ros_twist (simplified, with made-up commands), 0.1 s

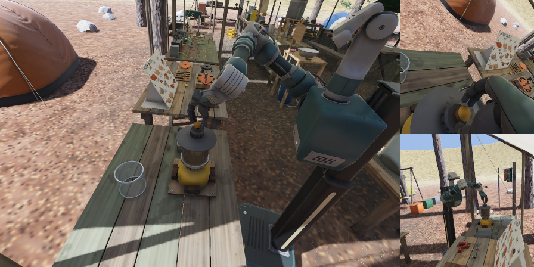R 472 102 1060, 0 0 -100, 83 -55 0, 35, tips 15 22 124, 24 72 125, 6 72 125, -10 40 64, -22 39 57. Camera 329 628 1441, 19 -76 -62, -95 -30 8

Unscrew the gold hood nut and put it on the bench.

twist: {linear: {x: -0.010, y: 0.005, z: 0.000}, angular: {x: 0.03, y: -0.03, z: -2.03}}
gripper: {position: 0.036}
thumb: {thumb_x: 0.000, thumb_y: 0.000, thumb_z: 0.000}
index: {index_x: 0.000, index_y: 0.000, index_z: 0.000}
middle: {middle_x: 0.000, middle_y: 0.000, middle_z: 0.000}
ring: {ring_x: 0.001, ring_y: 0.002, ring_z: 0.014}
little: {little_x: 0.000, little_y: 0.000, little_z: 0.000}
